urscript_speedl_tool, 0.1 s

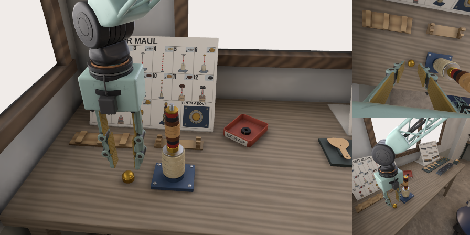R -137 484 543, 0 100 0, 99 0 -10, 50. Camera 562, -1 56 83, 100 2 0

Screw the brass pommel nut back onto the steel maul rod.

speedl(in_tool([0.000, 0.000, 0.071, 0.00, 0.00, 0.00]), a=5)
rq_move(182)
